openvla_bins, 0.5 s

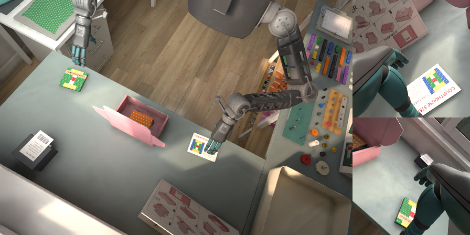R -406 -295 974, -15 40 90, -24 87 -43, 96, tips 15 -22 117, 21 116 118, 4 116 119, -12 117 116. L 167 95 986, -14 36 92, 43 -82 38, 96, tips 15 22 118, 21 -115 118, 4 -116 120, -12 -116 116. Base. Camera 1814, 13 -34 -93

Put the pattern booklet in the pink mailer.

128 128 128 128 128 128 255 128 128 128 128 128 128 128 128 128 128 128 128 120 130 139 131 123 115 255 128 128 128 128 128 128 128 128 128 128 128 128 128 128 128
